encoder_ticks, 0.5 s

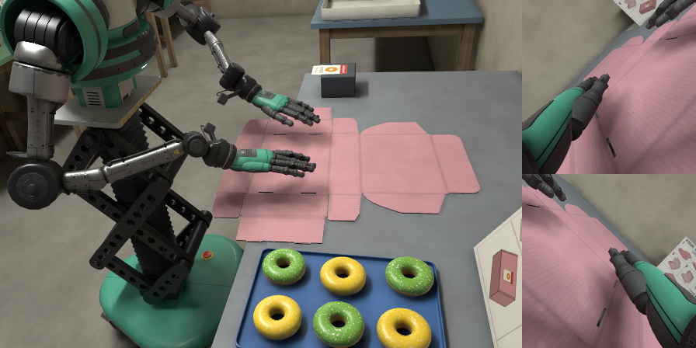R joints -12 30 -18 122 3 -41 21, 434 -150 818, 33 8 -94, 90 26 34, 28, tips 55 104 74, 27 143 97, 4 150 106, -18 145 98, -40 123 86. L joints 24 52 -64 122 -12 -51 69, 425 97 818, 31 -9 -95, -91 27 -32, 30, tips 55 -104 75, 27 -144 97, 5 -154 102, -17 -142 101, -40 -122 85. Torso joints 294. Base. Camera 625 -989 1442, -21 80 -56, 98 19 -10
1915,2390,1843,3438,2084,1581,2292,28,55,104,74,27,143,97,4,150,106,-18,145,98,-40,123,86,2322,2642,1324,3439,1914,1470,2834,30,55,-104,75,27,-144,97,5,-154,102,-17,-142,101,-40,-122,85,294,0,0,2048

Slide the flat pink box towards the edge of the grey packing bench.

1915,2390,1843,3438,2083,1580,2292,28,55,104,74,27,143,97,4,153,102,-17,144,98,-40,123,86,2281,2635,1342,3450,1848,1428,2893,30,55,-104,75,27,-144,97,5,-154,102,-18,-145,98,-40,-122,85,294,0,0,2048
